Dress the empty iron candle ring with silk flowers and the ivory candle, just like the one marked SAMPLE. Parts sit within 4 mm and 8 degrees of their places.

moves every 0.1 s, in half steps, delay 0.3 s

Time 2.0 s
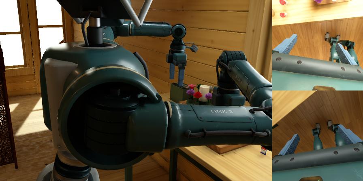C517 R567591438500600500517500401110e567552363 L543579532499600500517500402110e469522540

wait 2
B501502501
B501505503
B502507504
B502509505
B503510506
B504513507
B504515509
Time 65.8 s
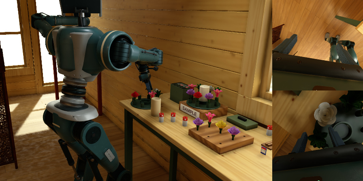C517 R524633674531595494484499401064e526564605 L412579717500600499575500434110e349522677

R500452500
R505432493
R510420481
R523422456500504500500
R534436433
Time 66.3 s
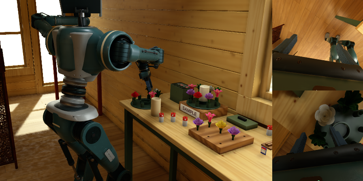C517 R524628673531595494484499401066e527561605 L412579717500600499575500434110e349522677

R545458415500504500500
R550480405499506501500
R551494401499506501500
R551502401499506501500
R553508400
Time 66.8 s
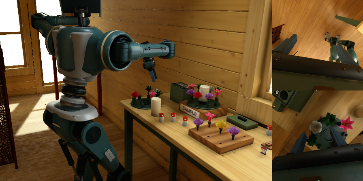C517 R531610660531595494482500402066e542552592 L412579717500600499575500434110e349522677

R553510400500506500500
R553512400500506500500
R551512401497506500500
R551512401497504500500
R550510402500504500500
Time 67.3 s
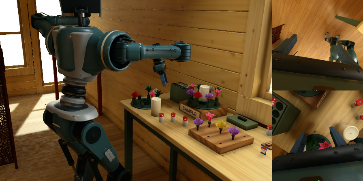C517 R546610633530595493477500403066e556551566 L412579717500600499575500434110e349522677

R551510401500506500500
R551510401500506500500
R551510404500506500500
R550510402
R551512401499504501500
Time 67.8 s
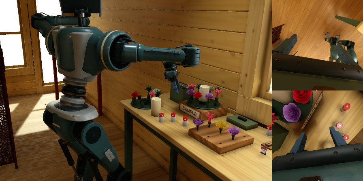C517 R560613606530595492472500404066e559551537 L412579717500600499575500434110e349522677

R551512401500506500500
R551510404499506499500
R551508404499506499500
R553508403
R550510402500504500500
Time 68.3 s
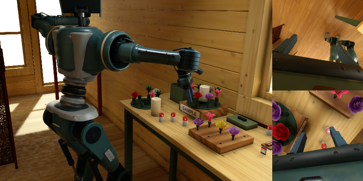C517 R574616579529595490468500405066e551550510 L412579717500600499575500434110e349522677

R551510401500506500500
R553508403500506500500
R553508403500504500500
R551510404500504500500
R547508411499506499500
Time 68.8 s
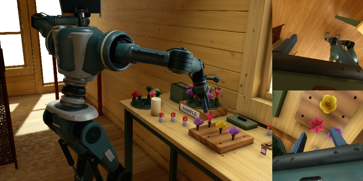C517 R587619555529595489464500407066e540548493 L412579717500600499575500434110e349522677

R540508419
R531506441500502500500
R521504457500502500500
R511502479
hold
